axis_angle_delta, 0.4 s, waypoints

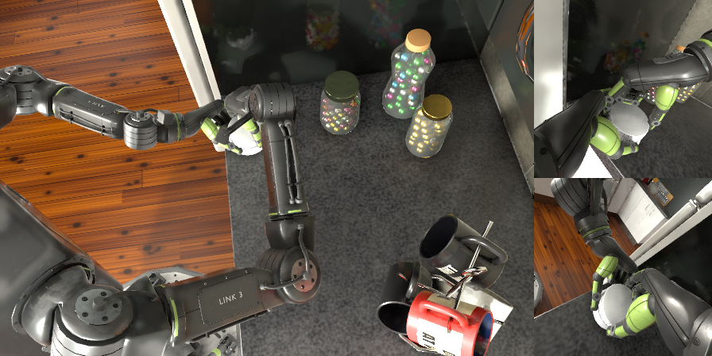R 501 -48 45, 0 0 -100, 24 97 0, 52, tips 14 -1 125, 16 88 126, 7 44 67, -10 40 60, -21 40 54. L 495 -47 26, 25 -81 -53, -97 -25 -7, 92, tips 16 -7 125, 26 -134 107, 6 -93 126, -9 -40 59, -21 -40 53. Camera 145 -502 942, 29 34 -90, 62 -78 -9

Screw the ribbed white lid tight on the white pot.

right position: -0.1 -0.1 0.1; rotation: 0.00 0.00 -1.00 35.7; gripper: 3.7; thumb: 0.5 3.1 -0.1; index: 0.2 -3.3 -0.5; middle: 0.0 0.1 -0.4; ring: 0.0 0.2 -0.4; little: 0.0 0.1 -0.2
left position: -0.1 -0.1 0.0; gripper: 7.7; thumb: -0.1 -1.5 -0.1; index: 0.0 -0.2 -0.2; middle: 0.0 1.5 -0.2; ring: 0.0 0.0 0.1; little: 0.0 0.0 0.0
